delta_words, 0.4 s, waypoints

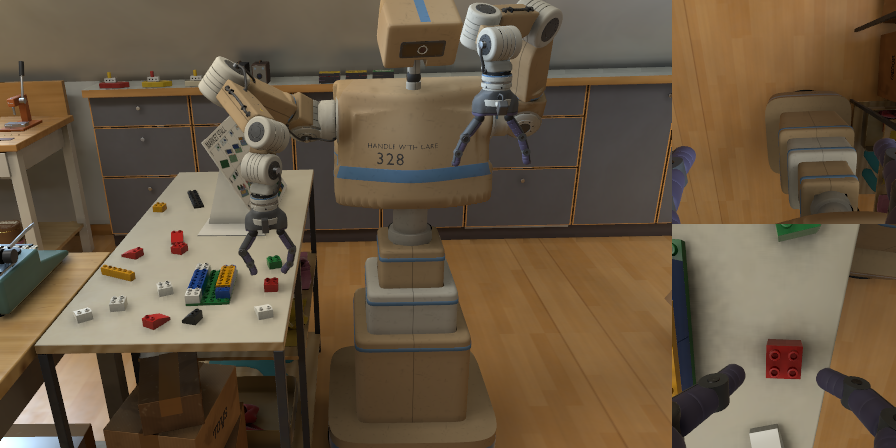R -166 614 1258, 1 100 0, 100 -1 6, 52, tips 0 -37 146, 0 32 146. L 318 374 1263, 0 100 0, -100 0 1, 126, tips 0 75 146, 0 -74 147. Base. Camera 666, -1 38 93, 100 3 0

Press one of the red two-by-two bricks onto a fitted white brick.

R down 2 near 1 tipaway 0 open 3t500501500i500504500 L right 0 tipaway 0 B500500500
